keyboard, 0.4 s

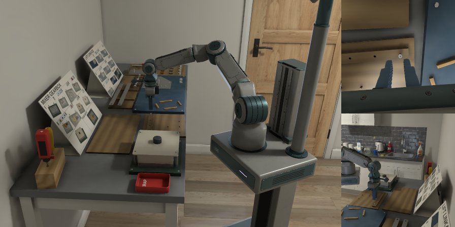R -101 768 1676, 1 100 0, 1 0 100, 20. Base. Camera 842, 0 44 90, 100 -1 0

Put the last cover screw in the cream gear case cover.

> a1 f6 w2
